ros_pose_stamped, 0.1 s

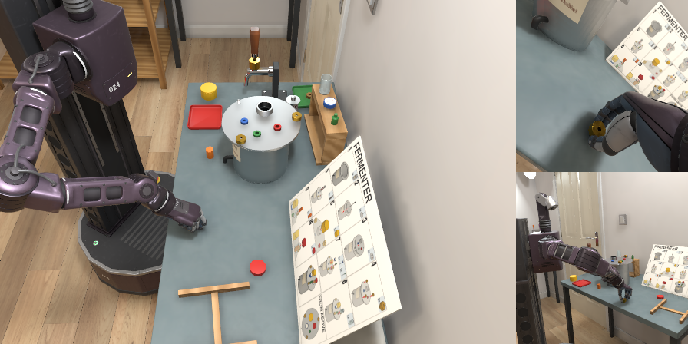R 450 -180 766, 0 0 -100, 86 51 0, 19, tips 13 21 104, 20 54 105, 5 53 105, -8 34 52, -18 33 47. Base. Camera 906 -641 1722, -31 57 -76, 87 49 1
pose: {position: {x: 0.4499, y: -0.1805, z: 0.7663}, orientation: {x: -0.497, y: -0.868, z: 0.000, w: 0.001}}
gripper: {position: 0.0195}
thumb: {thumb_x: 0.0129, thumb_y: 0.0214, thumb_z: 0.1043}
index: {index_x: 0.0197, index_y: 0.0542, index_z: 0.1051}
middle: {middle_x: 0.0050, middle_y: 0.0527, middle_z: 0.1051}
ring: {ring_x: -0.0083, ring_y: 0.0335, ring_z: 0.0519}
little: {little_x: -0.0175, little_y: 0.0331, little_z: 0.0465}
base: {forward: 0.0000, left: 0.0000, turn_left: 0.000}

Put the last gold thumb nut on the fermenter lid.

pose: {position: {x: 0.4492, y: -0.1804, z: 0.7679}, orientation: {x: -0.497, y: -0.868, z: 0.000, w: 0.001}}
gripper: {position: 0.0049}
thumb: {thumb_x: 0.0130, thumb_y: 0.0324, thumb_z: 0.1022}
index: {index_x: 0.0187, index_y: 0.0494, index_z: 0.1041}
middle: {middle_x: 0.0049, middle_y: 0.0472, middle_z: 0.1032}
ring: {ring_x: -0.0082, ring_y: 0.0335, ring_z: 0.0499}
little: {little_x: -0.0175, little_y: 0.0331, little_z: 0.0450}
base: {forward: -0.0001, left: 0.0000, turn_left: 0.000}
